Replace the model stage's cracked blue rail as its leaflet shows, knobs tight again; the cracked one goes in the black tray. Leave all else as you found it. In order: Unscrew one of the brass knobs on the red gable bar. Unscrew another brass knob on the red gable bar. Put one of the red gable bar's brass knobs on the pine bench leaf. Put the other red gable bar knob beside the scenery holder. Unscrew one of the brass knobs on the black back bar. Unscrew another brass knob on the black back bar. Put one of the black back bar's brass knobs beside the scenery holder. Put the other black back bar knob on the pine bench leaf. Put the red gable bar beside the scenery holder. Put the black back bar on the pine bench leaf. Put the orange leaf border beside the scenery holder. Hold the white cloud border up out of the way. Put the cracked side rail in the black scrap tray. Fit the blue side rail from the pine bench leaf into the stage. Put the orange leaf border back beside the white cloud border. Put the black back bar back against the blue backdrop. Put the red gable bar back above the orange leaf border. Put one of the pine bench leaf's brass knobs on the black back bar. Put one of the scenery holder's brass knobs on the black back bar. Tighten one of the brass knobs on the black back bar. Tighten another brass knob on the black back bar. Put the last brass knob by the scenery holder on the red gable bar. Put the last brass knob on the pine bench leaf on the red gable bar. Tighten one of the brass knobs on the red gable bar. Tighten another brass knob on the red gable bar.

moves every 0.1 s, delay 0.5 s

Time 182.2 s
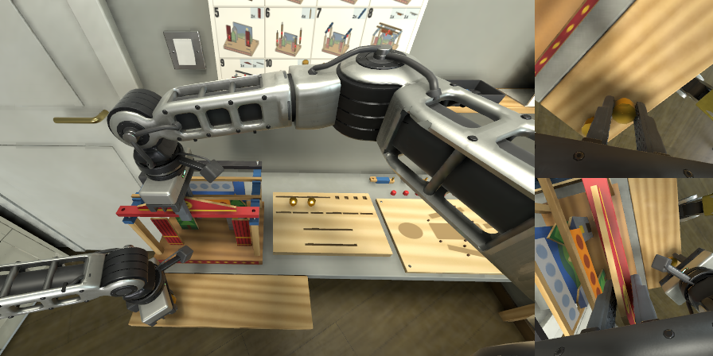C547 R459593310500600500498500400019e530529309 L441643280499600500554501416026e381559254 E493547

R500505500
hold
hold
R500502499500500500515
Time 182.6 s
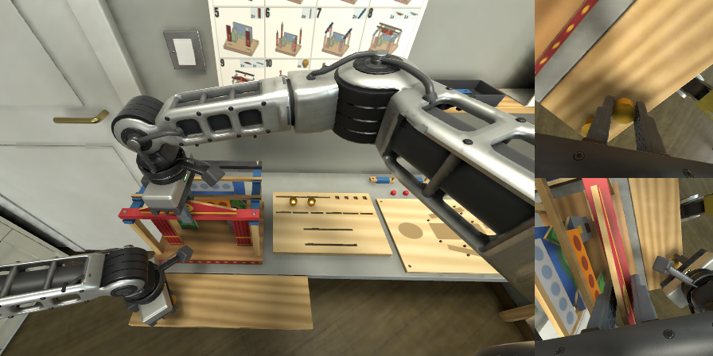C547 R459595310500600500498500400019e530530309 L441643280499600500554501416026e381559254 E493547

R500501500500500500513
hold
hold
L500497501
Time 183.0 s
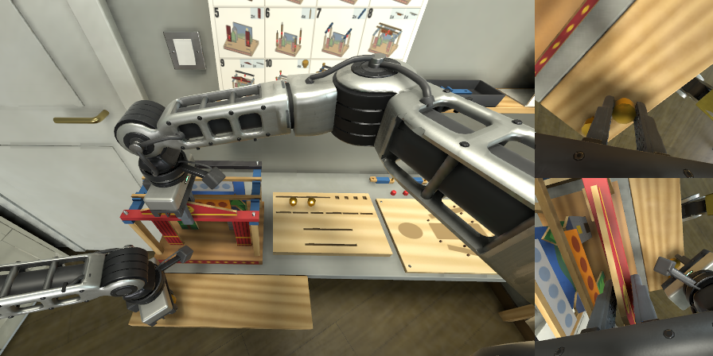C547 R458596310500600500498500400019e530531309 L441643280499600500554501416026e381559254 E493547

L499485502500499500500
R500497500 L498470504500497500500
R500484499 L495457509500495500500e491478499
R501469500500500500504 L493448514499494500500
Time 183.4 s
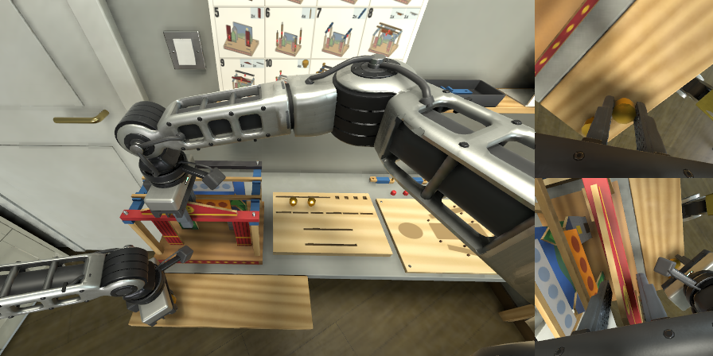C547 R459596310500600500498500400032e530531309 L442643280499600500554501416026e381559254 E493547

R506458503500499500500 L493444517499494500500
R512455506500496500500 L493444518500494500500
R526463513500490500500 L493445519500493500500
R540476520500486500500 L494446521500493500500
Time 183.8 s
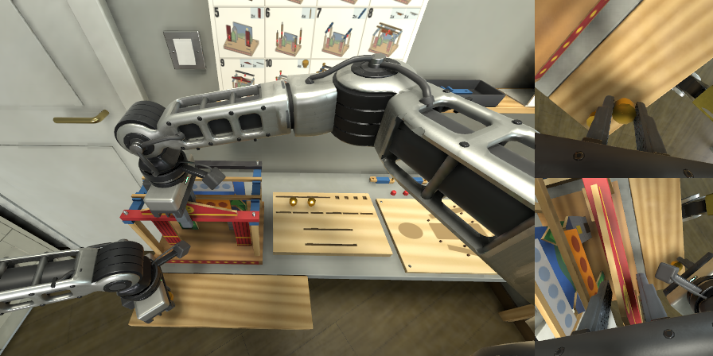C547 R459595310500600500498500400032e530529309 L441634281500600500557501418026e379553253 E493547

R548493524500483500500 L493449527499493500500
R551507526500482499500 L492453534499493500500e505482516
R550517526499481499500 L491462543500492500500e508483521
R549522525499480500500 L490472550500491500500e513490526
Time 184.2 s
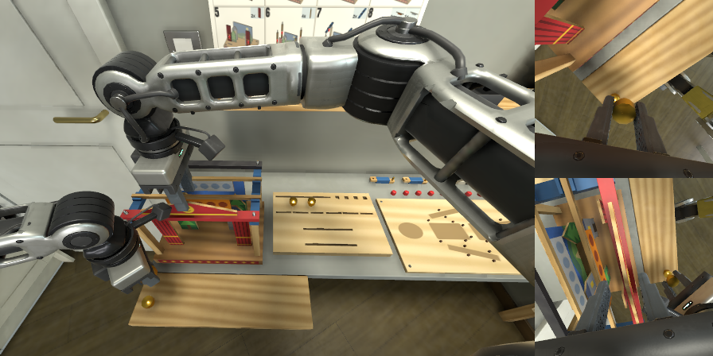C547 R462577312500600500503500400036e537520311 L438609288500600500564500423026e376543253 E493547

R547526524500479500500 L490483554500490501500e515496527
R544531523500479499500 L490493557501490501500e518498528
R540537522500478499500 L489501558501491501500e521501529
R536541521500477500500 L489505558501491500500e524501530
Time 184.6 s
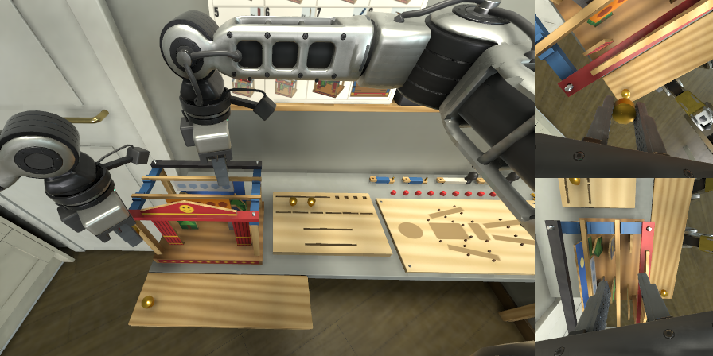C547 R484575323500600500529500404036e558522313 L434588301500600500572500431026e378535259 E493547

R532544521500477500500 L490508554501491500500e526501529
R529547521501480500500 L492510546501493501500
R523549523501485500500 L494513533501495501500
R517549525500490500500 L496515520501497501500
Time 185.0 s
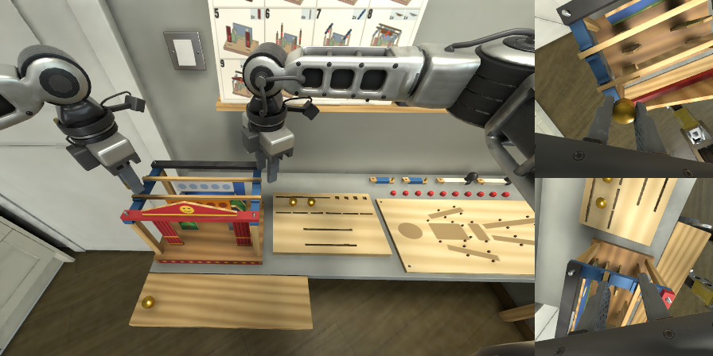C547 R504589333500600500557500418036e574530311 L430582325500600499582499442026e386535272 E493547

R510547523500496500500 L497510509
R504545519501501500500 L499504503501499500500
R501537513
R499527506
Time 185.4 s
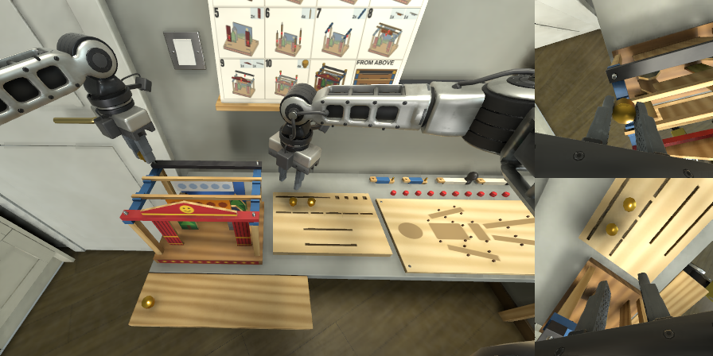C547 R517609342500600500580500440036e579539309 L426585347500600499588499452026e397535283 E493547

R499514502
hold
hold
hold
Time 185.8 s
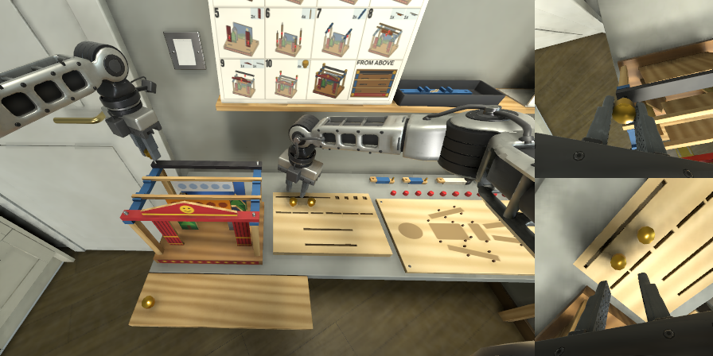C547 R522629351500600500583500444036e573549308 L426588351500600500589500454026e398536284 E493547

hold
hold
R499499500
hold
